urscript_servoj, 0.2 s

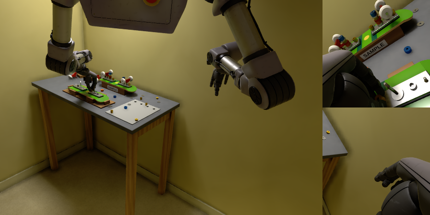R joints -36 30 139 9 -65 25, 306 -329 1006, 0 0 -100, 100 0 0, 96, tips 15 -12 123, 26 105 124, 5 106 125, -16 106 122, -40 102 103. L joints 11 17 74 35 -54 -33, 525 364 846, -1 1 -100, -93 37 1, 5, tips 16 -36 124, 21 -56 126, 5 -55 125, -11 -40 63, -27 -38 56. Torso joints 764. Base. Camera -693 -130 1348, 90 4 -43, 9 -99 8
servoj([-0.6231, 0.5183, 2.4287, 0.1646, -1.1267, 0.4280]) # right
rq_move(0) # right
set_thumb([0.015, -0.012, 0.123]) # right
set_index([0.026, 0.105, 0.124]) # right
set_middle([0.005, 0.106, 0.125]) # right
set_ring([-0.016, 0.106, 0.122]) # right
set_little([-0.040, 0.102, 0.103]) # right
servoj([0.2005, 0.2940, 1.3002, 0.6087, -0.9500, -0.5723]) # left
rq_move(242) # left
set_thumb([0.016, -0.036, 0.124]) # left
set_index([0.021, -0.056, 0.126]) # left
set_middle([0.005, -0.055, 0.125]) # left
set_ring([-0.011, -0.040, 0.063]) # left
set_little([-0.027, -0.038, 0.056]) # left
set_torso([0.764])
set_base([0.000, 0.000, 0.0000])

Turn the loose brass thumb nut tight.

servoj([-0.6222, 0.5182, 2.4288, 0.1640, -1.1282, 0.4276]) # right
servoj([0.3605, 0.3574, 1.0886, 0.9258, -1.1824, -1.1887]) # left
rq_move(255) # left
set_thumb([0.017, -0.051, 0.119]) # left
set_index([0.020, -0.048, 0.123]) # left
set_middle([0.005, -0.049, 0.122]) # left
set_ring([-0.011, -0.040, 0.060]) # left
set_little([-0.027, -0.038, 0.054]) # left
set_base([0.000, 0.000, -0.0001])
